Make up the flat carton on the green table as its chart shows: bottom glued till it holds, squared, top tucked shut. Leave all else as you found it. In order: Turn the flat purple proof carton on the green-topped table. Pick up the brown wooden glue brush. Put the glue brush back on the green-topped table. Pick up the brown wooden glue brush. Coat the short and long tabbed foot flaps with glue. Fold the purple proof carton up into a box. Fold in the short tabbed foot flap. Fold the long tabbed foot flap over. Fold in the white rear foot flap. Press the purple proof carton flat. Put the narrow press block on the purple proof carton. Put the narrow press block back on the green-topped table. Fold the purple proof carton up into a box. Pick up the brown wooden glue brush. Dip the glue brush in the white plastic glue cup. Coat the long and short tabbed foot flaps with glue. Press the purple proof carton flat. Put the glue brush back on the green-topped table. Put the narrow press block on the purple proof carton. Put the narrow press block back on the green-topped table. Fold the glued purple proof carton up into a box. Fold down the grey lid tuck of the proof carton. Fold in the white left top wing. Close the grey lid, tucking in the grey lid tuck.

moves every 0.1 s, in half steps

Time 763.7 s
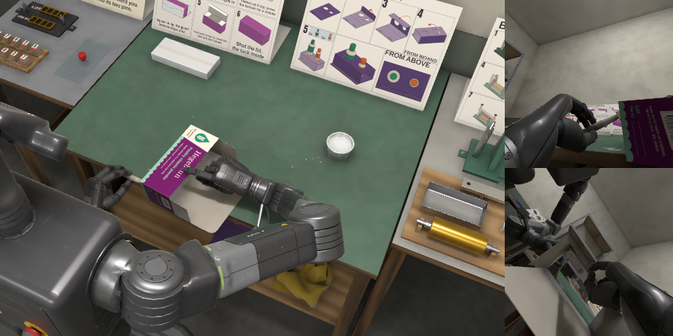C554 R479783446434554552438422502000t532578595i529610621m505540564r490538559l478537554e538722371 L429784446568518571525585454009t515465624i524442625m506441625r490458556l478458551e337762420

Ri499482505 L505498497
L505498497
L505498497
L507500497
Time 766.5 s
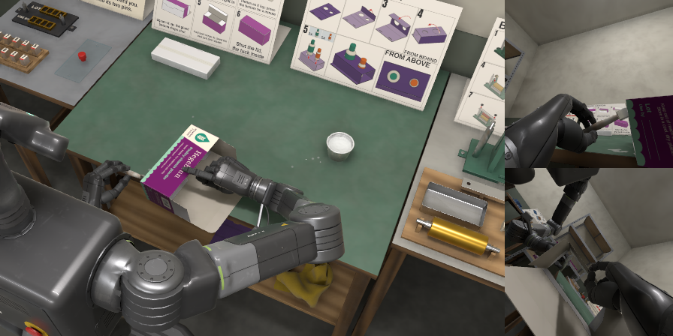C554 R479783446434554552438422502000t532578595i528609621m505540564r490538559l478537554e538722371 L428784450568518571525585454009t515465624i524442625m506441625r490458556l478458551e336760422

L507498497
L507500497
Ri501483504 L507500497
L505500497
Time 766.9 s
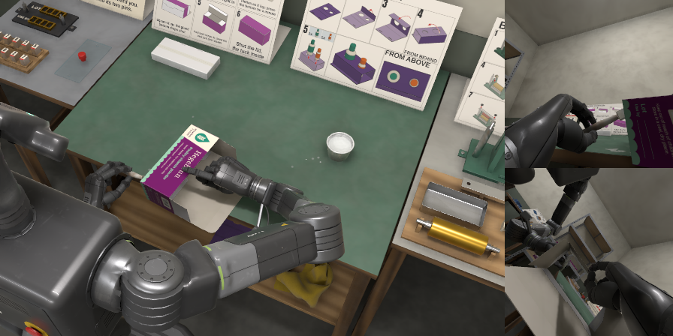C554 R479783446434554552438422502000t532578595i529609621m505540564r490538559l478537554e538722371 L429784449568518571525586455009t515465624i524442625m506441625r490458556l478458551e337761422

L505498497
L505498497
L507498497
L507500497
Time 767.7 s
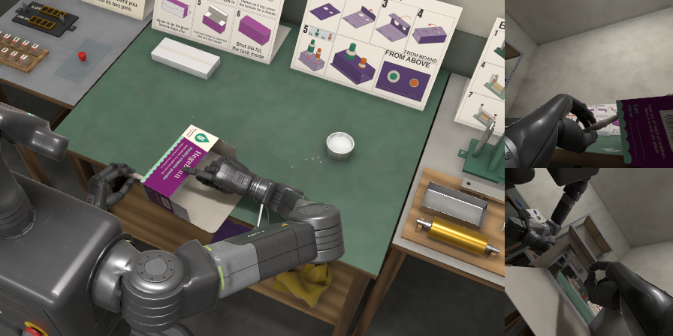C554 R479783446434554552438422502000t532578595i529610621m505540564r490538559l478537554e538722371 L431784448568518571525585454009t515465624i524442625m506441625r490458556l478458551e339762421

L505500497
L505500497
L505498497
L505498497
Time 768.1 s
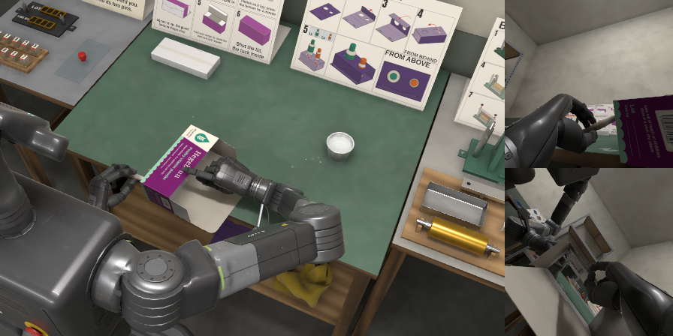C554 R479783446434554552438422502000t532578595i529610621m505540564r490538559l478537554e538722371 L432784447568518571525585454009t515465624i524442625m506441625r490458556l478458551e339763421

L505498497
Ri500482505 L505500497
L505502497
L504506500
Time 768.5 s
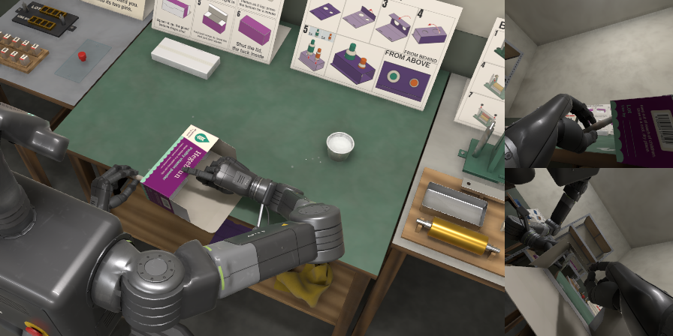C554 R479783446434554552438422502000t532578595i529610621m505540564r490538559l478537554e538722371 L433785446568518571525585454009t515465624i524442625m506441625r490458556l478458551e340763420

Ri500482504 L503512501
L503516501
L498516501
Ri500482504 L488516508
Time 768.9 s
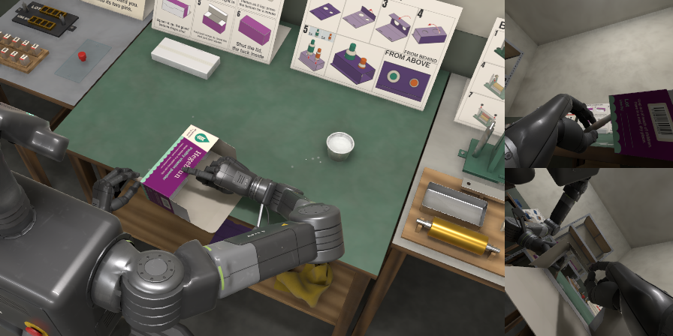C554 R479783446434554552438422502000t532578595i529610621m505540564r490538559l478537554e538722371 L433787446568518571525585454008t516465624i524442625m506442625r490458556l478458551e342764419

L475516516
L468516522
L467514520e485486510
L478510515
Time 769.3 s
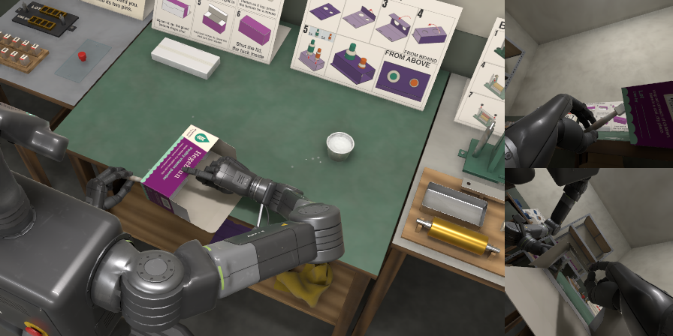C554 R479783446434554552438422502000t532578595i529610621m505540564r490538559l478537554e538722371 L428790450568518571525585454008t517465624i524442625m506442625r490458556l478458551e339763420

hold
hold
Lt500489497
hold
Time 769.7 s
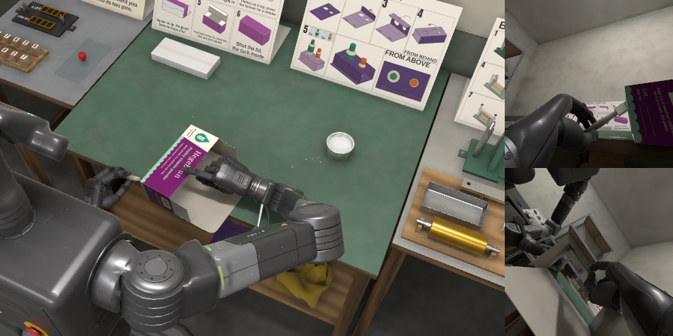C554 R479783446434554552438422502000t532578595i529610621m505540564r490538559l478537554e538722371 L427791450568518571525585454008t516465624i524442625m506442625r490458556l478458551e338762421

L494502505
L481508511
Ri499482505 L476512514
hold
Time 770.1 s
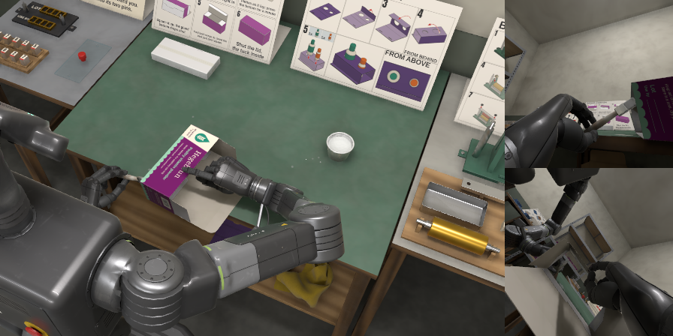C554 R479783446434554552438422502000t532578595i529610621m505540564r490538559l478537554e538722371 L424792452568518571525585454008t516465624i524442625m506442625r490458556l478458551e337761421

L495502504
Ri500482505
hold
hold
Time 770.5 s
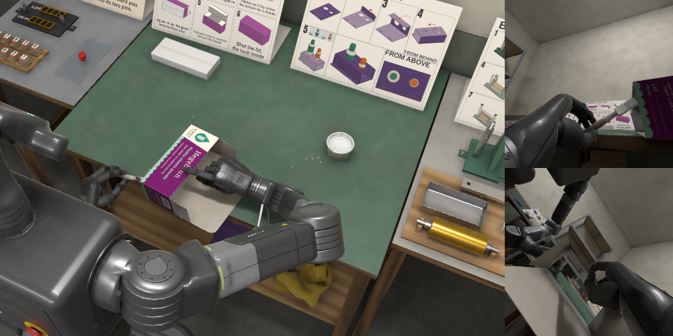C554 R479783446434554552438422502000t532578595i528610622m505540564r490538559l478537554e538722371 L424792452568518571525585454008t516465624i524442625m506442625r490458556l478458551e336761421

hold
L486486509493506512500
R501508502 L471472518484512523500
L458462524477516531500t499489497m499505498
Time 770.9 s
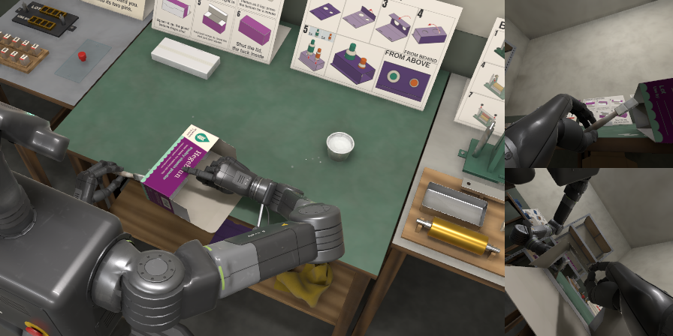C554 R479783446434554552438422502000t532578595i528610622m505540564r490538559l478537554e538722371 L421790454569529567515584448008t516465624i524442625m506442625r490458556l478458551e331757423

R500506500i501482504 L463464524475516532500
L474466525475514532500
L486470527475508532500
Ri500485503 L496474529473502531500
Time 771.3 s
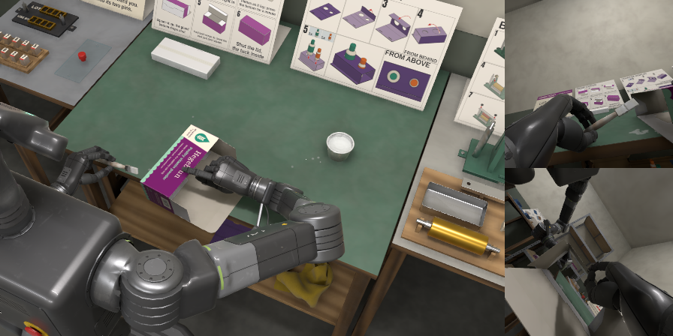C554 R479782446434554552438422502000t532578595i529608622m505540564r490538559l478537554e538721370 L416785458564553555494575434008t515465624i524442625m506442625r490458556l478458551e318741428

L505476529471496532500
L509476533473494531500e495458527
L513476532473494533500
L514478533473494533500
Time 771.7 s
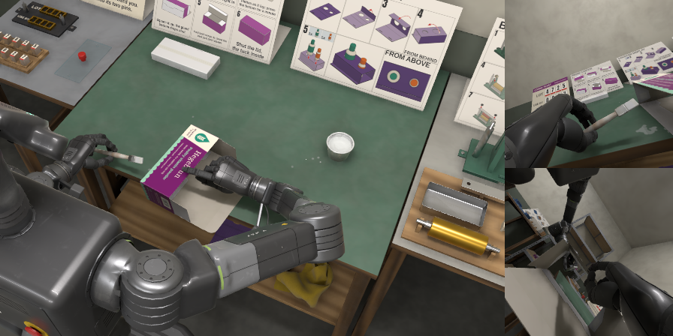C554 R479782446434554552438422502000t532578595i529608622m505540564r490538559l478537554e538721370 L417781464549574545482559421008t515465624i524442625m506442625r490458556l478458551e316733432

Ri500486504 L515478533471494532500
L518482533470492530500
Ri500486504 L521486534470490530500
Ri500486504 L526496532469486528500
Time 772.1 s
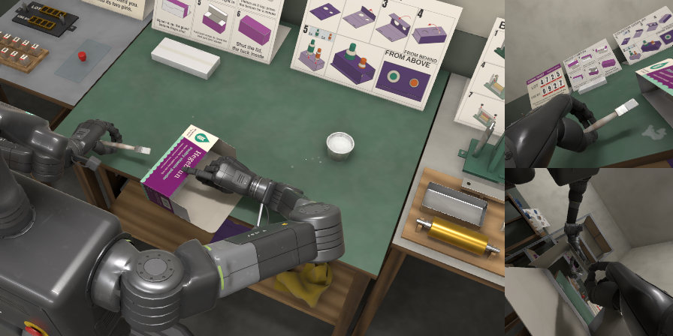C554 R479782446434554552437422502000t532578595i529609622m505540564r490538559l478537554e538721370 L420779470531590531477539411008t515465624i524442625m506442625r490458556l478458551e320729439

L527500534468482526500e566494551
Ri500486504 L531506532469480523500
L532506531469480523500
Ri499486504 L535508532469480523500
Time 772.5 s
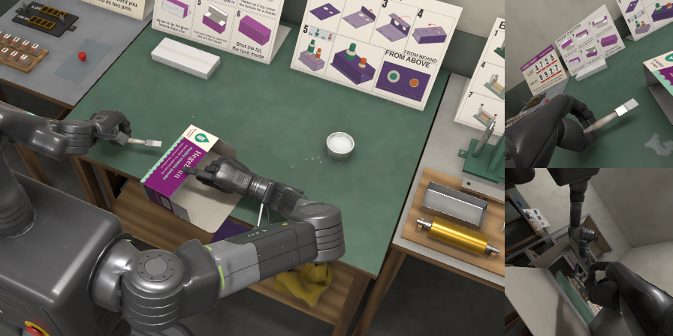C554 R479782446434554552437422502000t532578595i529610622m505540564r490538559l478537554e538721370 L425781475513598515484517403008t515465624i524442625m506442625r490458556l478458551e333729447

L539508535471480523500
L555518541476484520500
L566524542483488515500
L549520530491494509500
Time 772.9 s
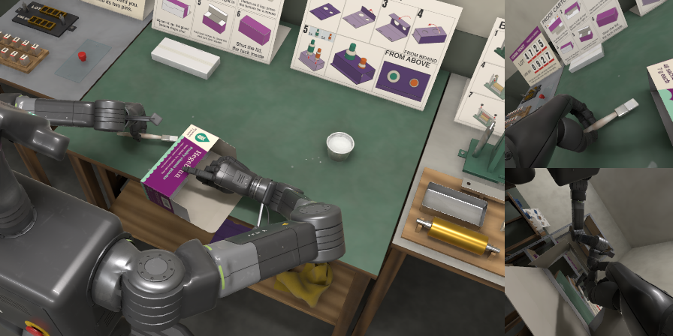C554 R479783446434554552437422502000t532578595i528610622m505540564r490538559l478537554e538721370 L435785482501600500493500400008t515465624i524442625m506442625r490458556l478458551e351730453

L522508514
Ri500486503 L502498504500498500500
hold
Lt499489497
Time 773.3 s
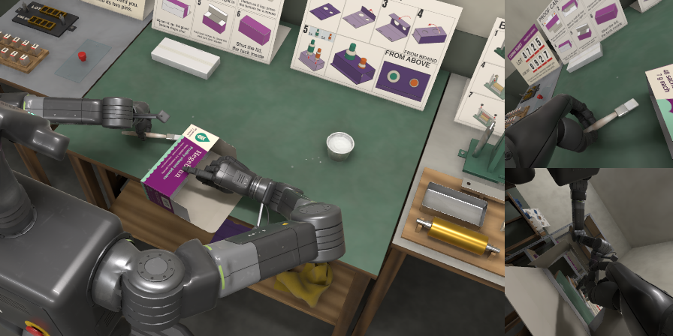C554 R479782446434554552437422502000t532578595i528609621m505540564r490538559l478537554e538721370 L436785483500600500494500400008t515465624i524442625m506442625r490458556l478458551e355731454

L502500499
Ri501486504 L512506497
L522510494e521502503
L528510493
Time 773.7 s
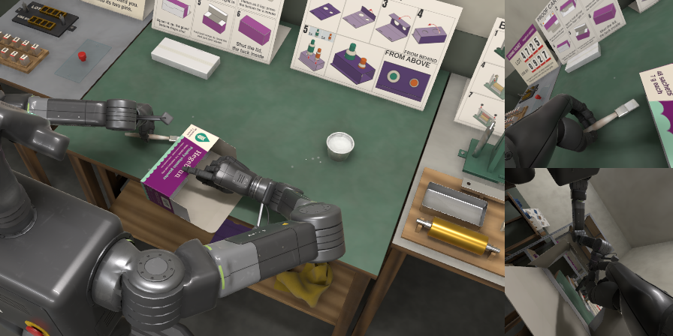C554 R479783446434554552437422502000t532578595i529610621m505540564r490538559l478537554e538721370 L439786483500600500494500400008t515465625i524442625m506442625r490458556l478458551e357731454

Ri501486504 L530508493
L530510493
L526510494
Ri500486504 L518504500
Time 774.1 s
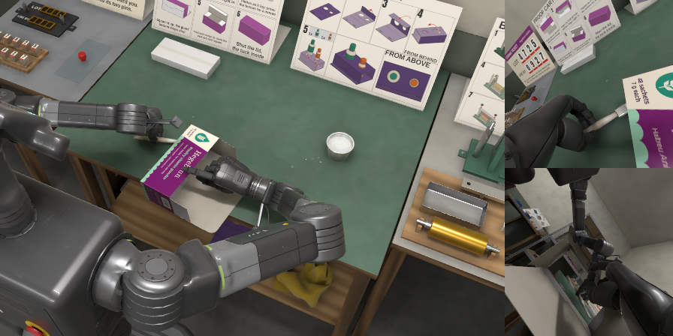C554 R479783446434554552437422502000t532578595i529610621m505540564r490538559l478537554e538721370 L444788482500600500494500400008t515465625i524442625m506442625r490458556l478458551e363733454

L509500505
L504498509
L502498510
L504496509
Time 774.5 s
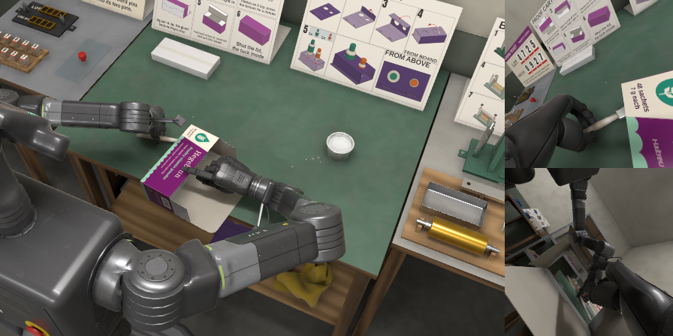C554 R479783446434554552437422502000t532578595i529610621m505540564r490538559l478537554e538721370 L445788483500600500494500400008t514465625i524442625m506442625r490458556l478458551e365733454

L503496507
L505498502
L504498498
L505498496
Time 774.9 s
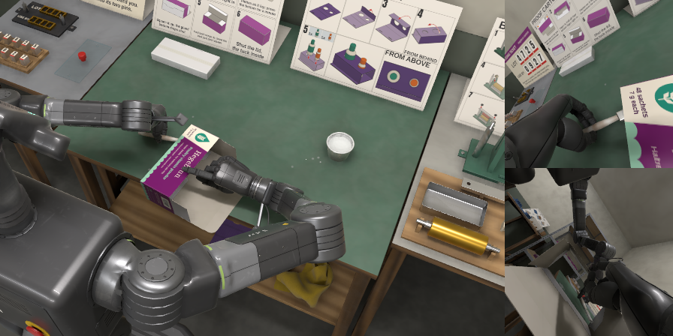C554 R479783446434554552437422502000t532578595i529610621m505540564r490538559l478537554e538721370 L446788484500600500494500400008t514465625i524442625m506441625r490458556l478458551e366733454

L503498496
L505498496
L505498496
Ri499486505 L505498496
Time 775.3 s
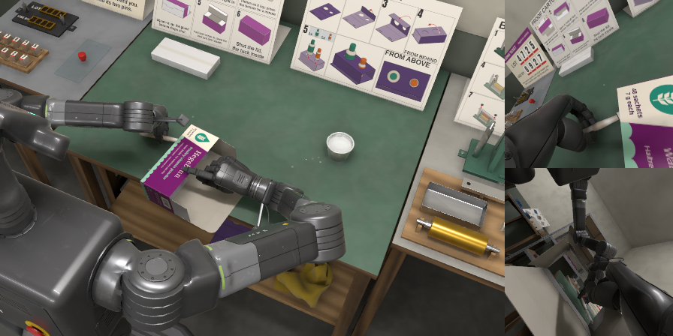C554 R479783446434554552437422502000t532578595i529610621m505540564r490538559l478537554e538721370 L447788483500600500494500400008t514465625i524442625m506441625r490458556l478458551e367733454

L505498496
L505498496t502489496i500503499
L504498494
Ri500485504 L505500496
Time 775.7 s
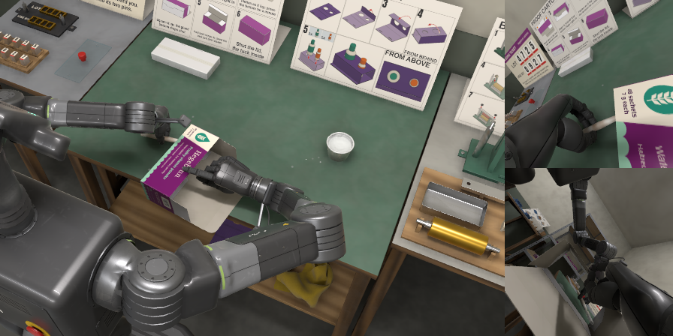C554 R479783446434554552437422502000t532578595i528610622m505540564r490538559l478537554e538721370 L448788482500600500494500400008t514465624i524443625m506441625r490458556l478458551e368733454

L505500496
L505498496
L505498496
Ri501486503 L505498496
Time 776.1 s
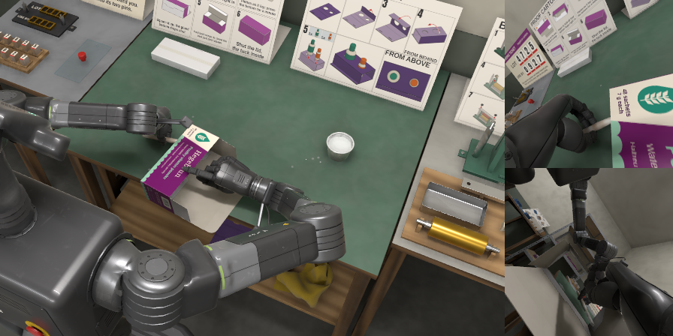C554 R479782446434554552438422502000t532578595i528609622m505540564r490538559l478537554e538721370 L450788482500600500494500400008t514465624i524443625m506441625r490458556l478458551e369733454

L503498496
Ri501488503 L503498496
Ri501487503 L505498496
L505498496
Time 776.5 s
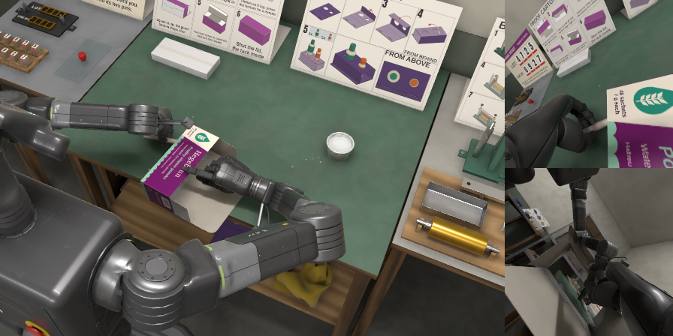C554 R479783446434554552437422502000t532578595i529610621m505540564r490538559l478537554e538722370 L451788481500600500494500400008t514465624i524443625m506441625r490458556l478458551e370734454

L505498496
L505498496
L505498496
L505498496
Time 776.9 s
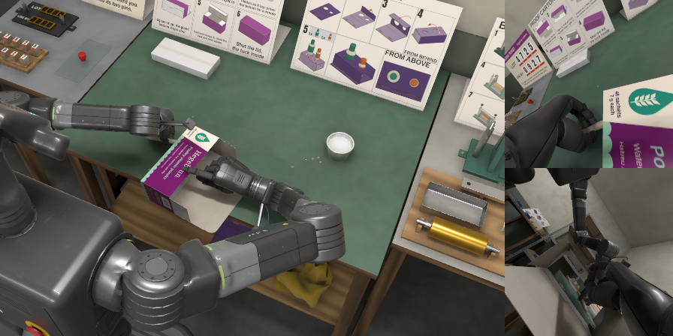C554 R479783446434554552437422502000t532578595i529610621m505540564r490538559l478537554e538721370 L452788480500600500494500400008t514465624i524442625m506441625r490458556l478458551e371734454

L503498496t503489497i499503499
hold
hold
Ri501487504
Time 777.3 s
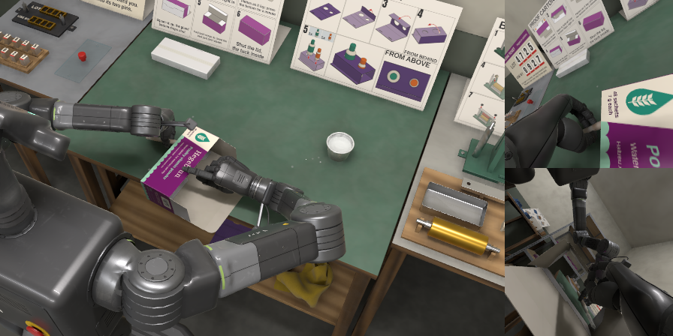C554 R479783446434554552437422502000t532578595i529610621m505540564r490538559l478537554e538721370 L452788480500600500494500400009t514465624i524442625m506441625r490458556l478458551e371734454

hold
hold
L499496498
hold
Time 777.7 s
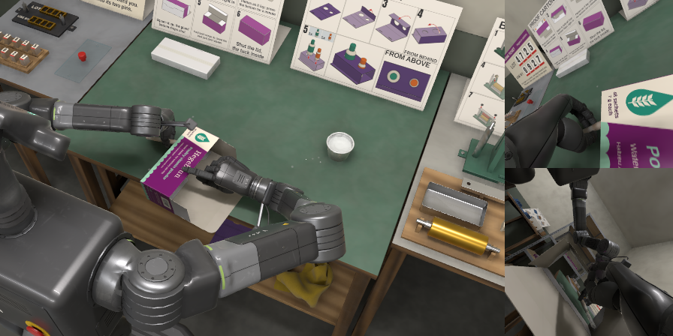C554 R479783446434554552437422502000t532578595i529610621m505540564r490538559l478537554e538721370 L452788480500600500494500400009t514465624i524442625m506441625r490458556l478458551e371734454

hold
Ri500486504 L497498499
hold
hold
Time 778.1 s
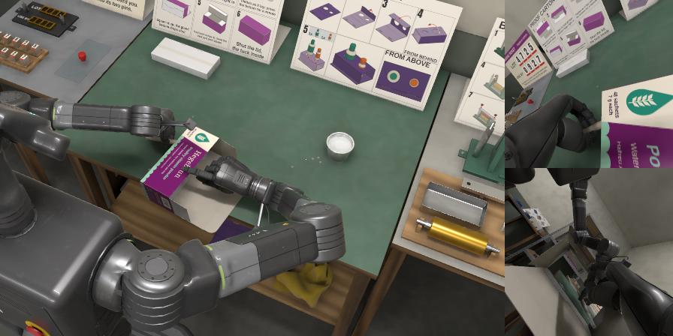C554 R479783446434554552437422502000t532578595i529610621m505540564r490538559l478537554e538721370 L452788480500600500494500400009t515465624i524442625m506441625r490458556l478458551e371734454

L497500493
L494500487e494496501
L490500485
L490496489
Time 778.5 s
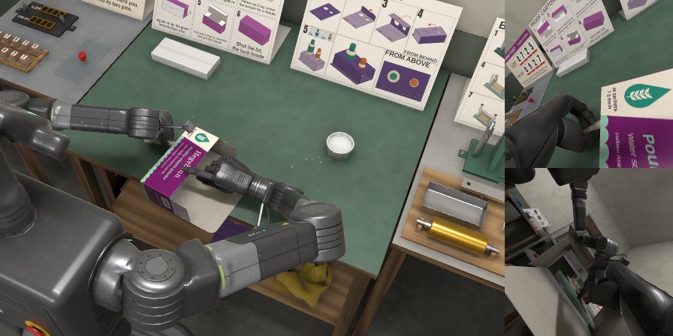C554 R479783446434554552437422502000t532578595i529610621m505540564r490538559l478537554e538721370 L451788478500600500494500400008t516465624i524442625m506442625r490458556l478458551e370734454

Ri499486504 L481496498
L473490508
L467488518
L467486520
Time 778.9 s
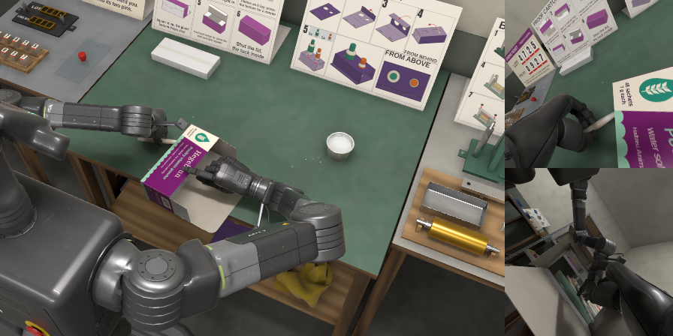C554 R479783446434554552437422502000t532578595i528610621m505540564r490538559l478537554e538721370 L446787480500600500494500400008t516465624i524441625m506442625r490458556l478458551e366733454

L479490517
L492494511
L502498508
L504498509
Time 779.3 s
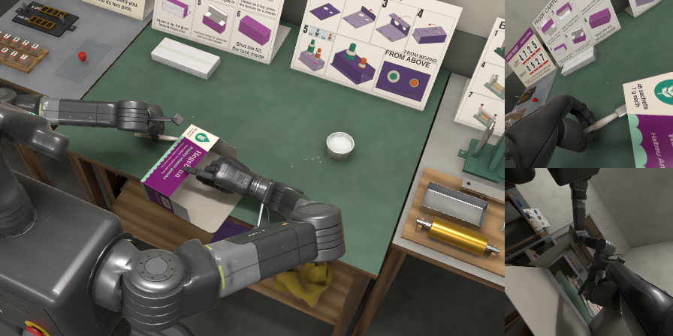C554 R479783446434554552437422502000t532578595i528610621m505540564r490538559l478537554e538721370 L445786482500600500494500400008t516465624i524442625m506442625r490458556l478458551e364732454

L504498509
Ri501485504 L504498509
L504498505
L504496500
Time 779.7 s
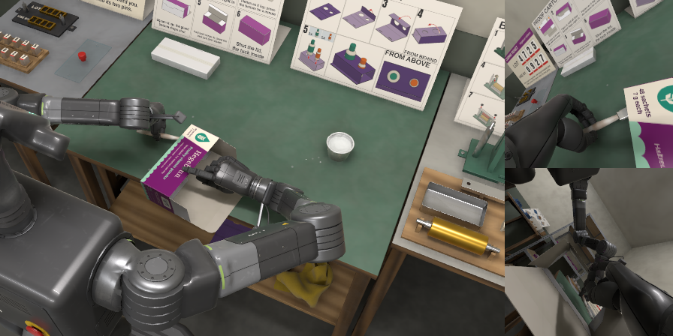C554 R479783446434554552437422502000t532578595i529610621m505540564r490538559l478537554e538721370 L446786484500600500494500400009t515465624i524442625m506441625r490458556l478458551e365732454

L505496496
L505498496
L506498495
L505500496
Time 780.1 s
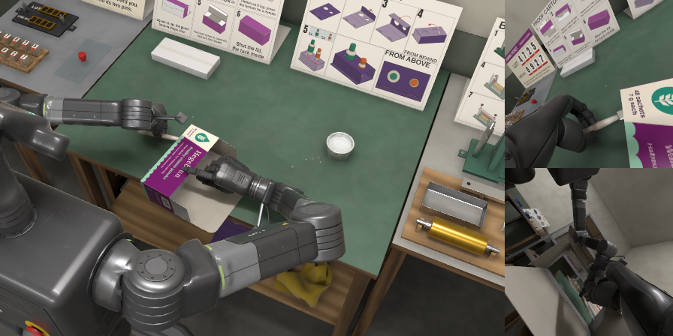C554 R479783446434554552437422502000t532578595i529610621m505540564r490538559l478537554e538721370 L447786483500600500494500400009t515465624i524442625m506441625r490458556l478458551e366732454

L505498496
L503498496
L505498496
L505498496
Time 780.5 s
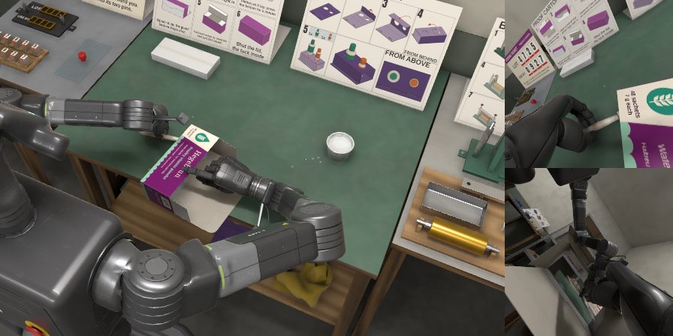C554 R479783446434554552437422502000t532578595i529610621m505540564r490538559l478537554e538721370 L448786482500600500494500400009t515465624i524442625m506441625r490458556l478458551e367732454

L505498496
L505498496
L505498496
L505498496
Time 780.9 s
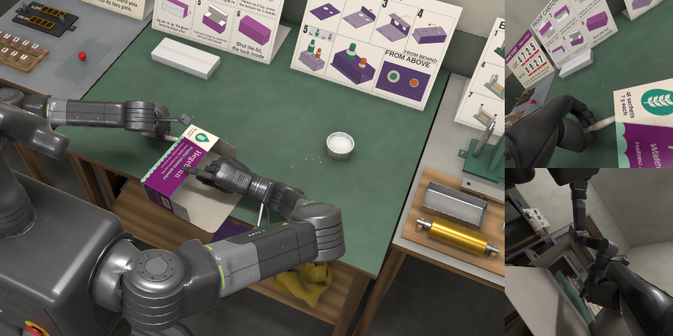C554 R479783446434554552437422502000t532578595i529610621m505540564r490538559l478537554e538721370 L449786482500600500494500400009t515465624i524442625m506441625r490458556l478458551e368733454

L505498496
L505498496
L505498496
L503498496
